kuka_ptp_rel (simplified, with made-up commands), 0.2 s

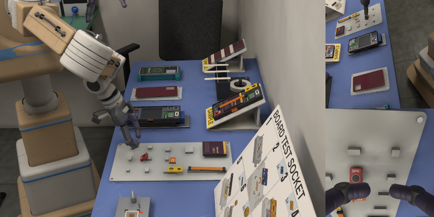R joints 79 77 -122 140 -53 -56 73, 246 -405 46, 37 -15 -92, 41 91 2, 21, tips 0 -19 130, 0 19 130. L joints 72 39 -46 126 -76 18 144, 297 65 302, -10 -74 -67, -83 43 -35, 126, tips 0 75 146, 0 -74 147. Torso joints 585. Base. Camera -22 -1456 800, 27 81 -51, 93 -35 -6

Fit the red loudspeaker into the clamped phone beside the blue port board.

R: PTP_REL {A1 -7.58, A2 7.74, A3 -1.59, A4 -2.97, A5 25.46, A6 -0.27, A7 -26.60}
R: GRIP(20.9)
L: PTP_REL {A1 0.00, A2 -0.02, A3 -0.07, A4 -0.27, A5 -0.03, A6 0.04, A7 -0.24}
